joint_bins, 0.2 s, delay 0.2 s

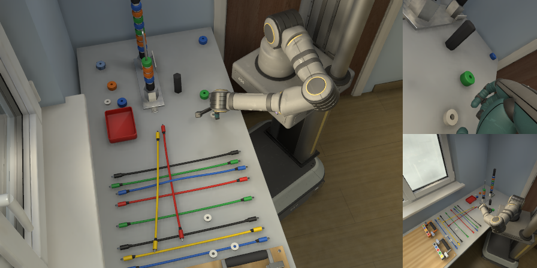R joints -75 87 -59 133 68 56 78, 261 -74 40, -7 4 -100, -50 -87 0, 22, tips 14 16 90, 14 63 91, 5 37 63. Torso joints 568. Base. Camera 915 683 1344, -35 -45 -82, -79 61 0

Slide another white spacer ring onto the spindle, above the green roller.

133 133 135 122 132 123 129 57 128 131 128 128 125 128 128 128 128 128 128 128 128
